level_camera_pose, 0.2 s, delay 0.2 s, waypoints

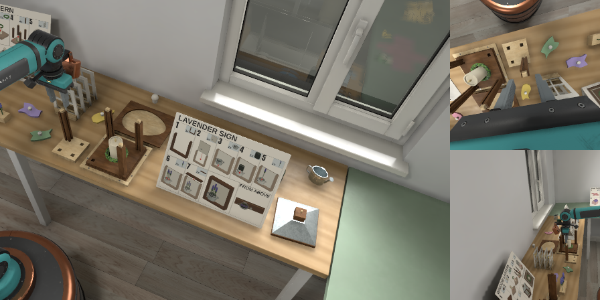R -436 972 972, 0 100 0, -94 0 34, 42. Base. Camera 1953, 12 76 64, 99 -15 0
R391743493500600500406500534042 B500500500

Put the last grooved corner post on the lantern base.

R391750493501600500406501533042
